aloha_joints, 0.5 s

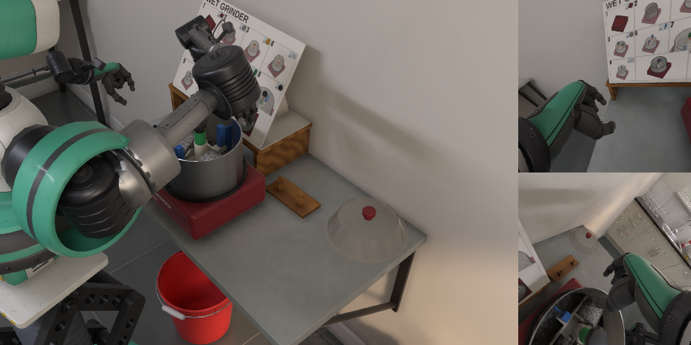R joints 105 8 -111 70 88 -106 145, 529 -78 288, 0 1 -100, 4 -100 -1, 30, tips 15 15 125, 15 77 125, 7 44 74, -10 40 65, -21 39 59. L joints 4 58 -11 111 32 -45 59, 527 320 196, 31 -29 -91, -92 -33 -20, 24, tips 15 -20 124, 15 -74 125, 6 -43 74, -10 -41 66, -21 -39 60. Torso joints 321. Base. Camera -284 -747 1050, 60 45 -67, 60 -80 0
[0.068, 1.008, -0.190, 1.944, 0.564, -0.785, 1.022, 0.25, 0.015, -0.020, 0.124, 0.015, -0.074, 0.125, 0.006, -0.043, 0.074, -0.010, -0.041, 0.066, -0.021, -0.039, 0.060, 1.836, 0.133, -1.946, 1.223, 1.530, -1.857, 2.530, 0.31, 0.015, 0.015, 0.125, 0.015, 0.077, 0.125, 0.007, 0.044, 0.074, -0.010, 0.040, 0.065, -0.021, 0.039, 0.059, 0.321, 0.000, 0.000, 0.000]

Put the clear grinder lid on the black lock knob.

[0.068, 1.008, -0.191, 1.944, 0.563, -0.785, 1.022, 0.25, 0.015, -0.020, 0.124, 0.015, -0.074, 0.125, 0.006, -0.043, 0.074, -0.010, -0.041, 0.066, -0.021, -0.039, 0.060, 1.841, 0.488, -2.046, 1.498, 1.223, -1.547, 2.352, 0.31, 0.015, 0.015, 0.125, 0.016, 0.077, 0.125, 0.007, 0.044, 0.073, -0.010, 0.040, 0.066, -0.021, 0.039, 0.059, 0.321, 0.000, 0.000, 0.000]
